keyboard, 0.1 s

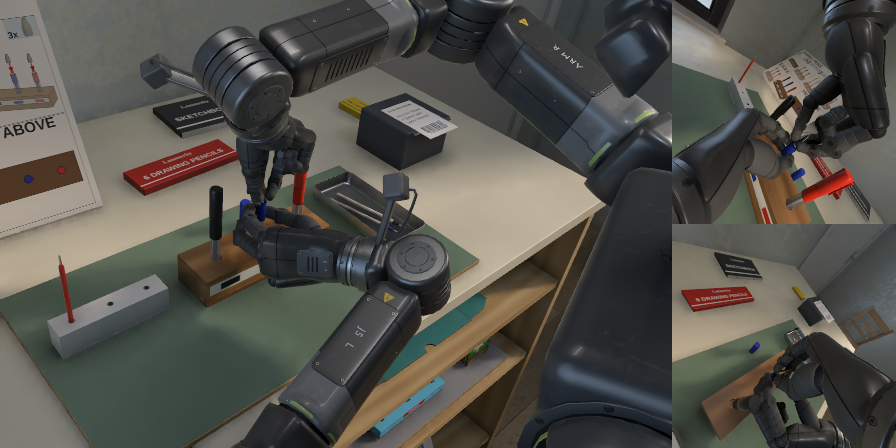R -39 448 651, -1 100 0, 31 0 95, 0, tips 16 38 124, 24 55 125, 5 53 124, -10 43 56, -22 42 51. L -38 484 649, -47 21 86, 88 -1 48, 9, tips 14 -35 124, 24 -58 125, 6 -59 125, -10 -43 56, -22 -42 51. Base. Camera 1376, 7 60 80, 99 -12 0

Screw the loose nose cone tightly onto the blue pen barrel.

R> e3 x1 L> x9
